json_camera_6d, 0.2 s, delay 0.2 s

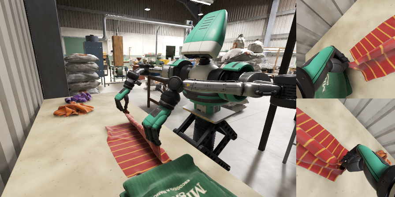R -149 72 903, 12 92 36, -84 29 -45, 0, tips 15 42 124, 23 53 126, 3 49 126, -13 47 121, -28 49 109. L 25 157 554, 13 93 35, 89 -27 37, 0, tips 14 -45 123, 22 -53 126, 4 -43 124, -13 -47 122, -28 -49 109. Base. Camera 1268, 1 -96 -29
{"right": {"position": [-0.149, 0.072, 0.903], "rotation": [0.524, 0.254, -0.813, -0.844, 0.286, -0.454], "gripper": 0.000, "thumb": [0.015, 0.042, 0.124], "index": [0.023, 0.053, 0.126], "middle": [0.003, 0.049, 0.126], "ring": [-0.013, 0.047, 0.121], "little": [-0.028, 0.049, 0.109]}, "left": {"position": [0.025, 0.157, 0.554], "rotation": [-0.437, -0.262, 0.861, 0.890, -0.267, 0.370], "gripper": 0.000, "thumb": [0.014, -0.045, 0.123], "index": [0.022, -0.053, 0.126], "middle": [0.004, -0.043, 0.124], "ring": [-0.013, -0.047, 0.122], "little": [-0.028, -0.049, 0.109]}, "base": [0.000, 0.000, 0.000]}

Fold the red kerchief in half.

{"right": {"position": [-0.176, 0.098, 0.900], "rotation": [0.525, 0.261, -0.810, -0.836, 0.335, -0.434], "gripper": 0.000, "thumb": [0.020, 0.079, 0.103], "index": [0.019, 0.031, 0.115], "middle": [0.005, 0.035, 0.119], "ring": [-0.013, 0.047, 0.121], "little": [-0.028, 0.049, 0.109]}, "left": {"position": [-0.006, 0.191, 0.551], "rotation": [-0.435, -0.264, 0.860, 0.882, -0.314, 0.350], "gripper": 0.000, "thumb": [0.020, -0.080, 0.103], "index": [0.019, -0.028, 0.114], "middle": [0.006, -0.036, 0.120], "ring": [-0.013, -0.047, 0.122], "little": [-0.028, -0.049, 0.109]}, "base": [0.000, 0.000, 0.000]}
